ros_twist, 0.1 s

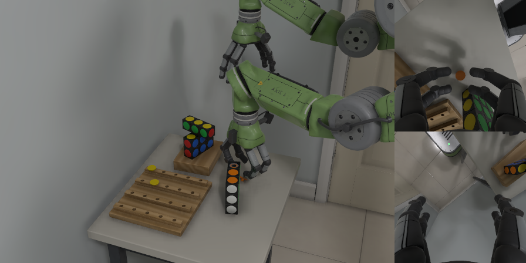R 460 -260 966, 0 0 -100, 65 76 0, 126, tips 18 -74 147, 18 74 147, -18 74 147, -18 -74 147. L 391 -2 811, -2 -3 -100, -84 54 0, 30, tips 18 23 131, 18 -23 131, -18 -23 130, -18 23 131. Base. Camera 156 949 1518, 31 -80 -52, -94 -35 -2

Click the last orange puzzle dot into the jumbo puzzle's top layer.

right_twist: {linear: {x: 0.000, y: 0.000, z: 0.000}, angular: {x: 0.00, y: 0.00, z: 0.00}}
right_gripper: {position: 0.126}
right_thumb: {thumb_x: 0.000, thumb_y: 0.000, thumb_z: 0.000}
right_index: {index_x: 0.000, index_y: 0.000, index_z: 0.000}
right_middle: {middle_x: 0.000, middle_y: 0.000, middle_z: 0.000}
right_ring: {ring_x: 0.000, ring_y: 0.000, ring_z: 0.000}
left_twist: {linear: {x: 0.001, y: 0.002, z: 0.022}, angular: {x: 0.06, y: 0.00, z: 0.00}}
left_gripper: {position: 0.030}
left_thumb: {thumb_x: 0.000, thumb_y: 0.000, thumb_z: 0.000}
left_index: {index_x: 0.000, index_y: 0.000, index_z: 0.000}
left_middle: {middle_x: 0.000, middle_y: 0.000, middle_z: 0.000}
left_ring: {ring_x: 0.000, ring_y: 0.000, ring_z: 0.000}
cmd_vel: {linear: {x: 0.000, y: 0.000}, angular: {z: 0.00}}
